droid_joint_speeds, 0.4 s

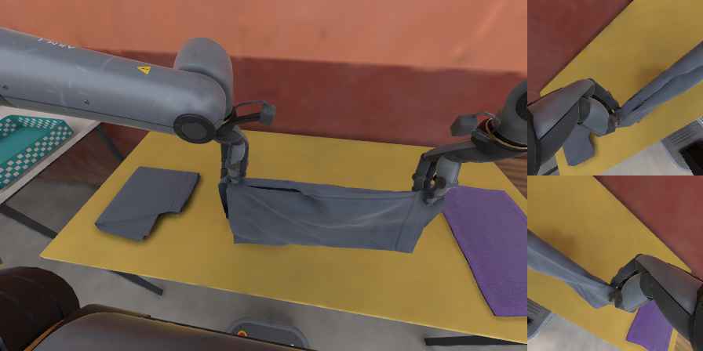R joints 117 109 -112 119 -78 77 -151, 407 -284 498, -43 0 -90, 90 0 -43, 1, tips 17 40 122, 24 57 124, 6 58 124, -13 53 121. L joints 124 82 -103 143 105 -71 78, 392 114 499, -44 1 -90, -90 0 44, 0, tips 18 -44 120, 25 -60 124, 6 -61 124, -13 -57 121. Torso joints 686. Base. Head 9 49. Camera 128 12 827, 65 10 -75, 15 -99 0

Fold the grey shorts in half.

[-0.17, -0.01, -0.13, 0.08, -0.07, -0.15, 0.02, 1.00, 0.000, 0.000, 0.000, 0.000, 0.000, 0.000, 0.000, 0.000, 0.000, 0.000, 0.000, 0.000, 0.51, -0.27, -0.82, 0.06, 0.01, 0.51, 0.02, 1.00, 0.000, 0.000, 0.000, 0.000, 0.000, 0.000, 0.000, 0.000, 0.000, 0.000, 0.000, 0.000, 0.001, 0.000, 0.000, 0.000, 0.00, 0.00]
